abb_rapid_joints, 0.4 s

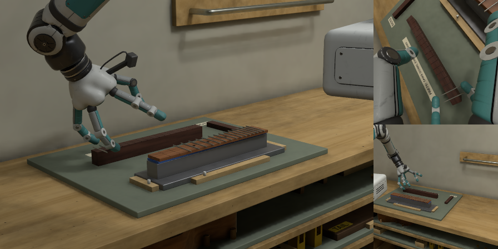R joints -8 73 54 -34 72 -51, 713 -44 86, -15 -56 -81, 21 79 -58, 110, tips 0 -63 147, 113 -37 129, 37 51 147, -37 51 147, -113 -37 129. Torso joints 871. Base. Camera -119 904 415, 55 -79 -26, -82 -57 -2
MoveAbsJ [-7.9,72.8,54.2,-34.2,71.9,-50.6], vmax, fine, tool0;
g_MoveTo 109.9;
Set_thumb [0.0,-63.1,146.8];
Set_index [113.0,-36.6,128.9];
Set_middle [37.0,50.8,146.8];
Set_ring [-37.0,50.9,146.6];
Set_little [-112.8,-37.0,128.7];
Set_torso [870.6];
Set_base [0.0,0.0,0.0];

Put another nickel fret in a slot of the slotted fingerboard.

MoveAbsJ [-7.9,73.2,54.0,-34.3,71.7,-50.4], vmax, fine, tool0;
g_MoveTo 110.3;
Set_thumb [0.0,-63.3,146.8];
Set_index [113.3,-36.6,128.5];
Set_middle [36.6,50.7,146.7];
Set_ring [-37.4,50.5,146.5];
Set_little [-112.7,-37.1,128.8];
Set_base [0.0,-0.1,0.0];
